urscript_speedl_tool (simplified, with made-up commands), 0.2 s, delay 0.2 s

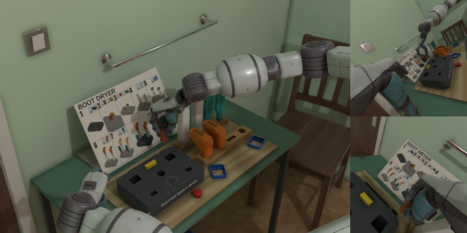R -44 1031 1375, -2 100 1, -86 -2 51, 20, tips 22 38 153, 30 78 154, 5 79 154. L -220 969 946, 0 91 42, 0 42 -91, 119, tips 22 14 152, 30 -130 154, 6 -130 154. Base. Camera 1183, 0 58 82, 100 0 0

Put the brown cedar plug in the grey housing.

right: speedl(in_tool([0.201, -0.137, -0.006, -0.02, 0.03, 0.64]), a=5)
right: rq_move(246)
right: set_thumb([0.000, 0.006, -0.005])
right: set_index([-0.002, -0.005, 0.000])
right: set_middle([0.001, -0.010, 0.001])
left: speedl(in_tool([0.000, 0.000, 0.000, 0.00, 0.00, 0.00]), a=5)
left: rq_move(0)
left: set_thumb([0.000, 0.000, 0.000])
left: set_index([0.000, 0.000, 0.000])
left: set_middle([0.000, 0.000, 0.000])
set_base([0.000, 0.000, 0.00])
